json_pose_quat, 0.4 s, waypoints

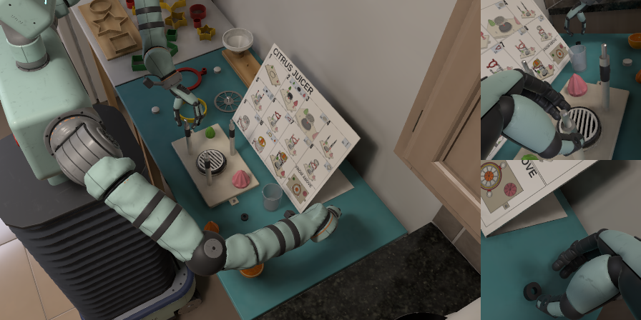R 525 -451 852, -1 1 -100, 94 35 0, 32, tips 13 17 104, 18 61 105, 4 61 105. L 322 -17 957, -32 -39 -86, -77 64 0, 28, tips 13 -19 104, 18 -59 105, 3 -59 105. Base. Camera 33 -878 1999, 28 52 -81, 88 -48 -1
{"right": {"position": [0.525, -0.451, 0.852], "rotation": [0.004, -0.572, -0.821, -0.001], "gripper": 0.032, "thumb": [0.013, 0.017, 0.104], "index": [0.018, 0.061, 0.105], "middle": [0.004, 0.061, 0.105]}, "left": {"position": [0.322, -0.017, 0.957], "rotation": [0.239, 0.411, -0.873, 0.113], "gripper": 0.028, "thumb": [0.013, -0.019, 0.104], "index": [0.018, -0.059, 0.105], "middle": [0.003, -0.059, 0.105]}, "base": [0.000, 0.000, 0.000]}

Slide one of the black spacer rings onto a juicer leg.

{"right": {"rotation": [0.001, -0.572, -0.820, 0.000]}, "left": {"position": [0.321, -0.017, 0.975], "rotation": [0.024, 0.493, -0.870, 0.011], "index": [0.018, -0.060, 0.105]}}
